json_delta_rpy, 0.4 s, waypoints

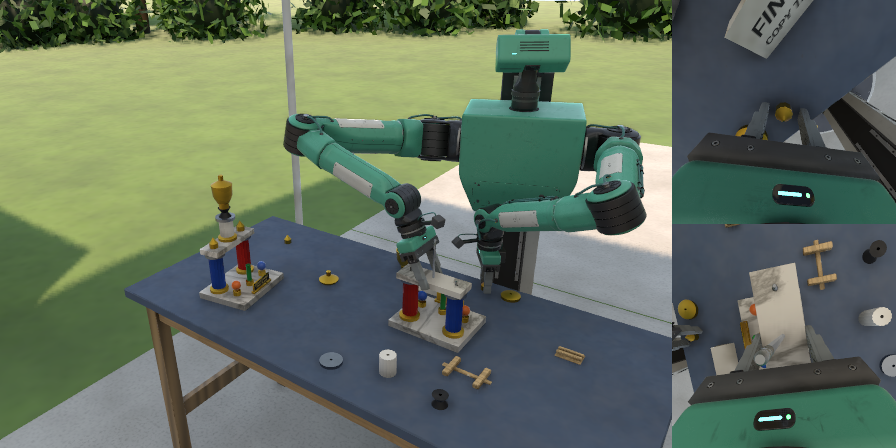R 503 -171 150, 14 40 -91, 94 -33 0, 60. L 259 -53 16, 0 0 -100, -97 -25 0, 44. Base. Camera 1739 16 869, -86 -30 -42, -32 95 -3

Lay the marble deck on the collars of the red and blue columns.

{"right": {"position": {"x": -0.3, "y": 0.0, "z": 1.0}, "rotation": {"roll": 0.0, "pitch": -0.1, "yaw": 0.0}, "grip": 0.67}, "left": {"position": {"x": 0.4, "y": -0.1, "z": -1.8}, "rotation": {"roll": -0.1, "pitch": -0.1, "yaw": 0.0}, "grip": 0.03}, "base": {"forward": 0.3, "left": 0.6, "turn_left": 0.0}}
